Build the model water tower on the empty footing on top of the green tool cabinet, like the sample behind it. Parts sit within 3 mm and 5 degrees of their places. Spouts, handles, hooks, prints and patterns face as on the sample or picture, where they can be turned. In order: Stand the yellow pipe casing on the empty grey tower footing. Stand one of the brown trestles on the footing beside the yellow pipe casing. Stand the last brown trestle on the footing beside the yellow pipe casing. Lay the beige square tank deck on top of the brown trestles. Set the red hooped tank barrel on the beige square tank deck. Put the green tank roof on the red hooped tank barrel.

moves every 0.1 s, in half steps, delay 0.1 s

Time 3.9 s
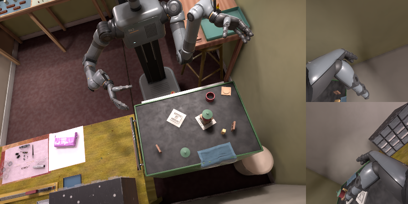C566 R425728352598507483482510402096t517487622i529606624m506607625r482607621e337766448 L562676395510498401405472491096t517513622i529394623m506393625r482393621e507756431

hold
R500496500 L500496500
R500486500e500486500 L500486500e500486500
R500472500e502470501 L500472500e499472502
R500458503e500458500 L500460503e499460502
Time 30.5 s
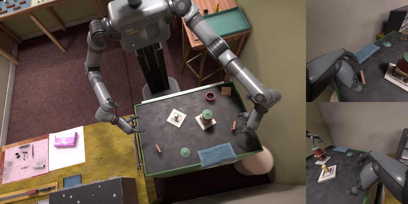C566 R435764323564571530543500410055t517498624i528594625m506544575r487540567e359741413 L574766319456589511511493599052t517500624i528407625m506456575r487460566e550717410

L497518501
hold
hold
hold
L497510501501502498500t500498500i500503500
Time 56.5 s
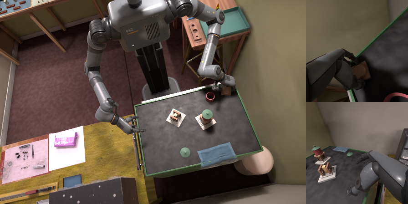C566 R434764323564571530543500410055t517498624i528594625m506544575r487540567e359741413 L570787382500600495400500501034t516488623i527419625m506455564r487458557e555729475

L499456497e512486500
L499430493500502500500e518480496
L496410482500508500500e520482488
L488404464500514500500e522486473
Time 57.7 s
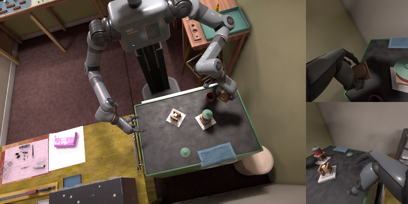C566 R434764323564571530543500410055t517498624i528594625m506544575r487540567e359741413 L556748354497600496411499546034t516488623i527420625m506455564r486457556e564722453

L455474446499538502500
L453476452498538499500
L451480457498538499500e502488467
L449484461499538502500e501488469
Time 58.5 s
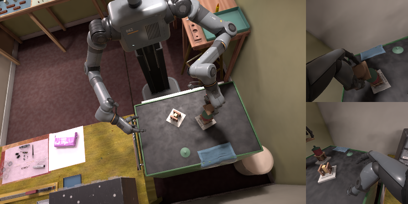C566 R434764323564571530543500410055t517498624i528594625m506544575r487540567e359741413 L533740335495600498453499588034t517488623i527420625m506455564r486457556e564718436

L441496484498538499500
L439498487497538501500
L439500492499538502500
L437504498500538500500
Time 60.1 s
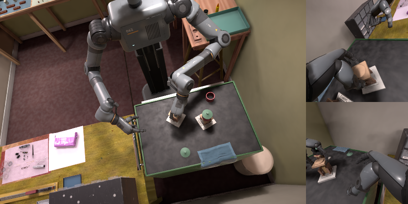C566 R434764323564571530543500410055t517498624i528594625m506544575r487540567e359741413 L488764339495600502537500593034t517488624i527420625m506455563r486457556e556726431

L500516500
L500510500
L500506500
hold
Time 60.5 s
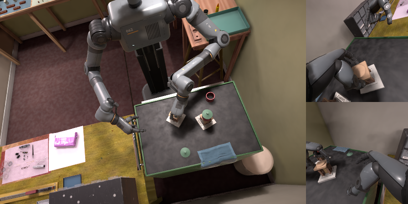C566 R434764323564571530543500410055t517498624i528594625m506544575r487540567e359741413 L488767339495600502537500593034t517488624i527420625m506455563r486457556e555727432

hold
hold
L501500498500504500500
L504502497
L505502496500504500500
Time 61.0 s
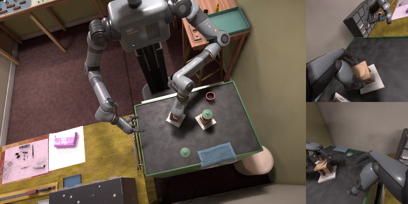C566 R434764323564571530543500410055t517498624i528594625m506544575r487540567e359741413 L488767339495600502538500592034t517488624i527420625m506455563r486457556e556727432

L502502496
L501504498
L499506502
L499508502
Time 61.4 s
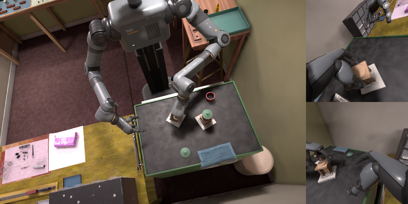C566 R434764323564571530543500410055t517498624i528594625m506544575r487540567e359741413 L489768338495600502539500592034t517488624i527420625m506455563r486457556e556726431

L499510502t500489499
L500510500
L500510500
hold
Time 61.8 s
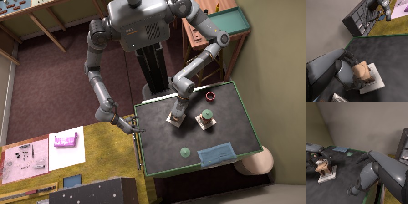C566 R434764323564571530543500410055t517498624i528594625m506544575r487540567e359741413 L489770339495600502539500592034t516488624i527420625m506455563r486457556e555727432

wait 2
Lt501495500i499505500
L500498500t501500500i500501500
Lt500501500i500499500
Lt500502500i500499500
Lt500502500i500498500
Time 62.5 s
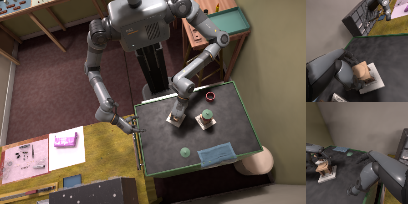C566 R434764323564571530543500410055t517498624i528594625m506544575r487540567e359741413 L489770339495600502539500592036t516489624i527419625m506455563r486457556e555727432

Lt500503500i500497500
Lt500508500i501492500m500501504r500501504
Lt500513500i501487500m500502507r500503506
Lt501511500m500501508r500502507
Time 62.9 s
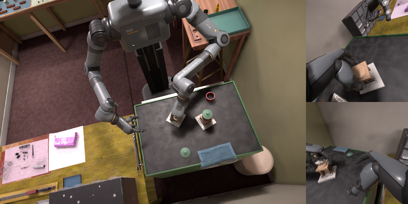C566 R434764323564571530543500410055t517498624i528594625m506544575r487540567e359741413 L489770339495600502539500592044t516495624i527413625m506456565r487458558e555727432

Lm500500507r500501506
R504500502 L500498500m500500505r500500504
R519496508 L502482501r500500503
R540492515 L504462500m500500502
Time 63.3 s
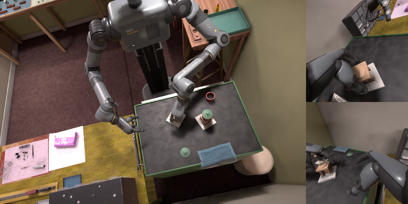C566 R435764324564571530543500410055t517498624i528594625m506544575r487540567e359741413 L489770339495600502539500592057t517504624i528404625m506457573r487459565e555727432

R565486527501500503500 L517438498
R587484536502500505500 L532422495
R599484540 L549420493
R601484541501502503500 L567430491
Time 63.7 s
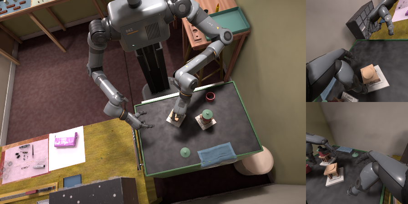C566 R453761331562572531543502410055t517498624i528594625m506544575r487540567e365744413 L495754338496600502539500592057t517504624i528404625m506456575r487459566e561720431

R602484542503502504500 L579436489
R603486540502500505500 L584442489
R603488540502500505500 L589450487
R602490542 L592456486
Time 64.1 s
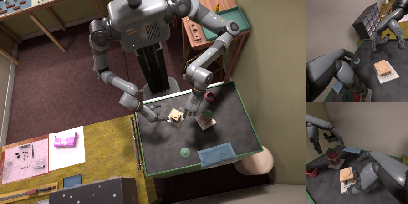C566 R472758338560574531542504409055t517498624i528594625m506544575r487540567e373747411 L510743336495600502540500592057t517504624i528404625m506456575r487459566e566713433

R601490541501502503500 L594462487
R601492541501502503500 L595464488
R602494542502500505500e566504479 L596468486501500498500
R604496543e548490453 L594474487
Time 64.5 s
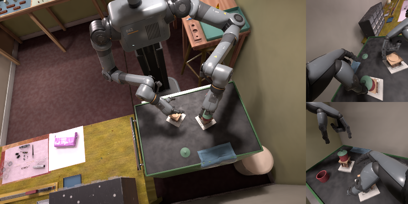C566 R497757349557576532541507409055t517498624i528594625m506544575r487540567e391750407 L533734333496600502540500592057t517504624i528404625m506456575r487459566e571704437

R602498542503500504500e535480435 L581482490
R601504541503500504500e538472427 L564492492
R601510541503500504500e546468429 L541502493
R600516543503500504500e554464434 L523508496
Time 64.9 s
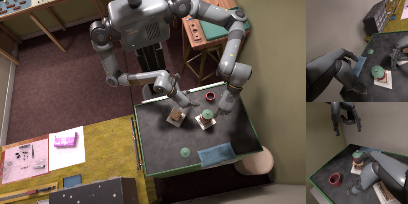C566 R516757356555577533541509409055t517498624i528594625m506544575r487540567e397747396 L546732331496600503540499592057t517504624i528404625m506456575r487459566e573701438

R597528544501500503500e559460441 L512506500
R588540539501500503500e560468465
R564552528e551486494
R541556518e535502515 L497500501
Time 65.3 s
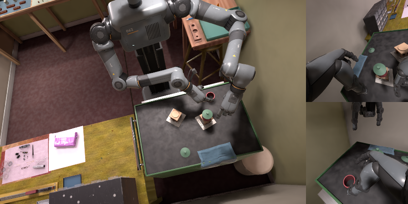C566 R536764365553578533541511409055t517498624i528594625m506544575r487540567e410739384 L548733330496600503540499592057t517504624i528404625m506456575r487459566e573701438

R519548508500502500500e518506517
R506534506
R500518500
R500506500
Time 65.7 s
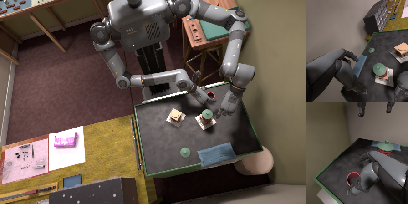C566 R540773366553579533540511409055t517498624i528594625m506544575r487540567e415739387 L548733330496600503540499592057t517504624i528404625m506456575r487459566e573701438

hold
hold
R502512501t500502500i500499500
R504522502501498503500t500504500i500497500
R504530505t500504500
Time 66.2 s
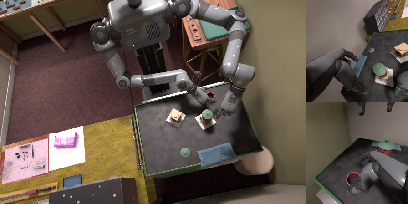C566 R540774366553578533540511409054t517498624i528594625m506544575r487540567e415740387 L548733330496600503540499592057t517504624i528404625m506456575r487459566e572701438

R507530504t500504500i500497500
R505528503t500504500i500497500
R504518502t500504500i500497500
R502510501t500504500i500497500
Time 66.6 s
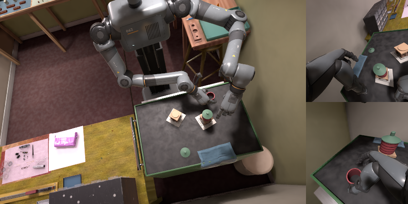C566 R541781367551579533541512409047t517503624i528591625m506544575r487540567e417740389 L548733330496600503540499592057t517504624i528404625m506456575r487459566e572701438

Rt500504500i500497500
Ri500497500
Rt500503500i500497500 L500500500
Rt500503500i500497500
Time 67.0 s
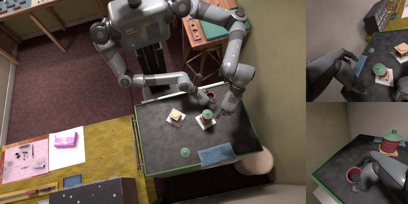C566 R541782367552579533541512409040t517508624i527586625m506544575r487540567e417740390 L548733330496600503540499592057t517504624i528404625m506456575r487459566e573701438

Ri500497500
Ri500497500
Rt500502500i500496500
Ri500496500
Rt500502500i500496500
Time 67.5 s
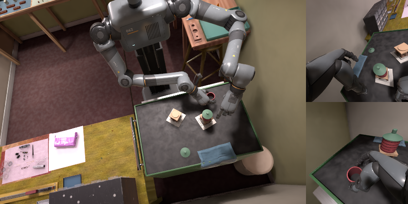C566 R541782367552579533540512409036t517510624i527583625m506544575r487540567e417740390 L548733330496600503540499592057t517504624i528404625m506456575r487459566e572701438

Rt500503500i500495500
Ri499495500
Rt499503500i499495500
Rt500502500i500497499
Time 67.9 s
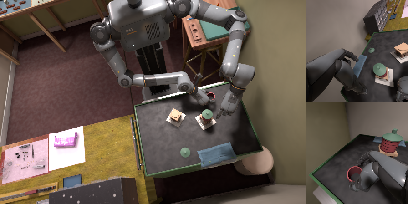C566 R541782367552579533540512409032t517512624i526577625m506544575r487540567e417740390 L548733330496600503540499592057t517504624i528404625m506456575r487459566e572701438

R500496500t500506500i499493499m500500498r500500498
R498482499t501511499i499490498m500500497r500500497
R495462497
R481442492500504500500t501512498i499489498m500500497r500500497e481494481
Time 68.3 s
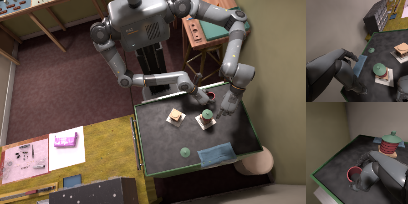C566 R541779367551579533540512409031t516513624i526576625m506544573r487540565e417740389 L548733330496600503540499592057t517504624i528404625m506456575r487459566e572701438

R464428483500506500500m500500497r500500497
R444430474500508500500t502511499m500500497
R430442466500510500500m500500497r500500497e443496476
R421452461500512500500e434492475
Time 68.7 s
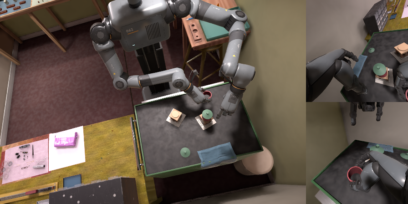C566 R532765363553579530536512407030t516513623i526576625m506544569r487540562e411739385 L548733330496600503540499592057t517504624i528404625m506456575r487459566e572701438

R417458457500514500500m500500497r500500497e432494483
R414468457502514501500
R414474458502512501500m500500497r500501498
R412478457500514500500
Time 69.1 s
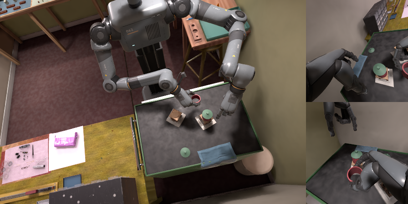C566 R512756352556579525525512404030t516513623i526576625m506544566r487541558e392738382 L548733330496600503540499592057t517504624i528404625m506456575r487459566e573701438

R410482456499514502500e431492506
R409486455501514503500m500501498r500501499e430488507
R415492456502514501500e434488512
R429504463500512500500e446492516
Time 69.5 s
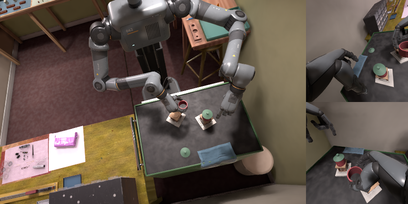C566 R493753342558579519515512402031t516513623i526576625m506545564r487542557e378737384 L548733330496600503540499592057t517504624i528404625m506456575r487459566e572701438

R446512473500508500500
R468518483
R486520492500502500500
R496520498
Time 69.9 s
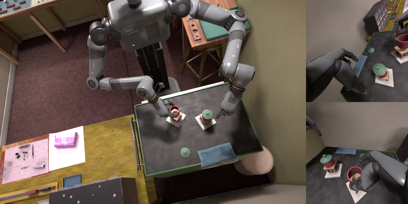C566 R486756338559579516511512401031t516513623i526576625m506545563r487542557e372736387 L548733330496600503540499592057t517504624i528404625m506456575r487459566e572701438

R500514500
R502506501
Rt503512499r500501499
R500500500
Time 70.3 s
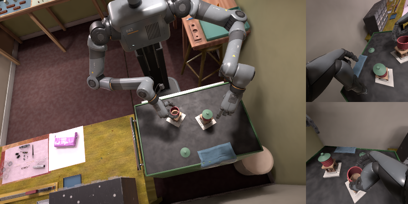C566 R485758338559579516511512401031t516513623i526576625m506545563r487542557e371737388 L548733330496600503540499592057t517504624i528404625m506456575r487459566e572701438

hold
R500500500
R501504498502502501500
R501506498502504501500
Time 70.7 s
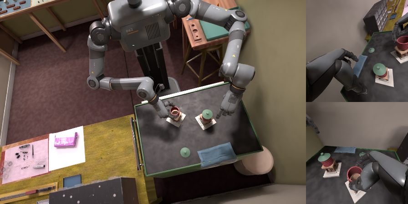C566 R485759338559579516511512401031t517513624i526576625m506545563r486543556e371737388 L548733330496600503540499592057t517504624i528404625m506456575r487459566e573701438

R501508498
R500508500
R500508500
R500510500
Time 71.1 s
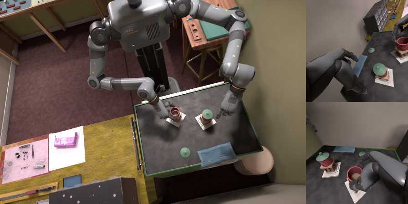C566 R486760338559579516509513401031t517513624i526576625m506545563r486543556e372737389 L548733330496600503540499592057t517504624i528404625m506456575r487459566e573701438

R500510500
R500510500
hold
hold
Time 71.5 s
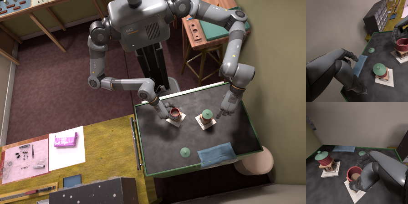C566 R486762338559579516509513401031t517513624i526576625m506545563r486543556e372738389 L548733330496600503540499592057t517504624i528404625m506456575r487459566e573701438

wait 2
R500500500t501506500i499494500
R500498500t500501500i500499500
Rt500499500i500501500
Rt500498500i500502500
Rt500498500i500502500
Rt500497500i500503500
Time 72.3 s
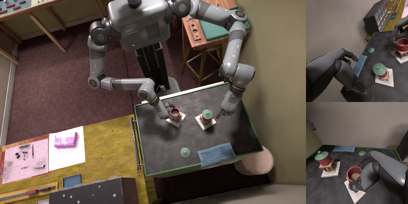C566 R486762338559579516509513401034t517511624i526578625m506545563r486543556e372738389 L548733330496600503540499592057t517504624i528404625m506456575r487459566e572701438

Rt500493500i501509500m500499504r500498504
Rt500488500i501514500m500498507r500497506
Rt500490500i501512500m500499508r500498507
Rm500500507r500499506
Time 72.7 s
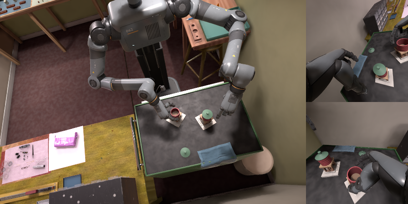C566 R486762338559579516509513401047t517502624i527589625m506543568r487541560e372738389 L548733330496600503540499592057t517504624i528404625m506456575r487459566e572701438

R500498500t500504500i500498500m500500506r500500505
R499486493t500511500i499491500
R497474480503500499500t500512500i499489500m500500502r500500502
R502474451504502497500t500511500i499490500
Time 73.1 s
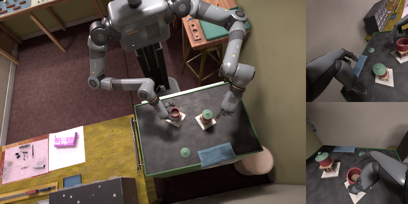C566 R486760337559579516509513401043t517506624i527587625m506543575r487540566e372738389 L548733330496600503540499592057t517504624i528404625m506456575r487459566e572701438

R505484423505504496500t500510500i499490500e518478459
R510496407506504494500t500501500i500498500m500500499
R511506401506504494500t500505499i499494499m500500497r500500498
R513512400506504494500t500499500i500497500m500501500r500500501
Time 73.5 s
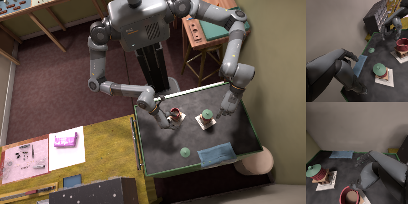C566 R487758318563576518507517402030t517514624i526578625m506544574r487540566e378733379 L548733330496600503540499592057t517504624i528404625m506456575r487459566e572701438

R512518402505504496500t500502500m500500501r500500501
R513524405505504496500i500498500r500500501
R514530407506504494500t500506500i499494499m500500499r500500499
R515540410506506494500t500501500i500499500m500501500r500500499
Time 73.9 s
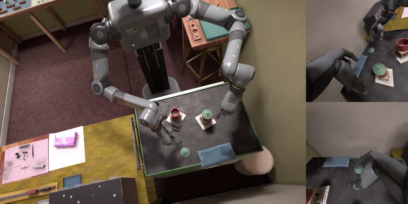C566 R490761300566573520506521402026t517516624i526574625m506544575r487540567e385729373 L548733330496600502540499592057t517504624i528404625m506456575r487459566e572701438

R516548420505506496500t500502500i500501500m500500501
R516554442m500500501r500500501
R511552467500502500500
R507542488e525494496
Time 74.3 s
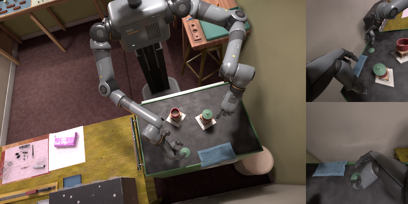C566 R493771285568570520504524403024t517518624i526574625m506544575r487540567e398725368 L548733330496600503540499592057t517504624i528404625m506456575r487459566e572701438

R504530497
R502516501
hold
hold
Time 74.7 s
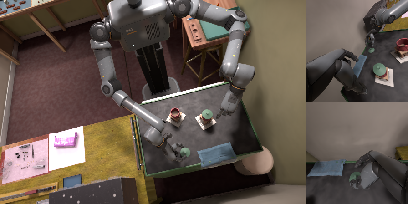C566 R494777284568570520503524403024t517518624i526574625m506544575r487540567e402724367 L548733330496600503540499592057t517504624i528404625m506456575r487459566e572701438

hold
R506516501t500503500i500497500
R511532501t500506500i500495500
R511536501501500498500
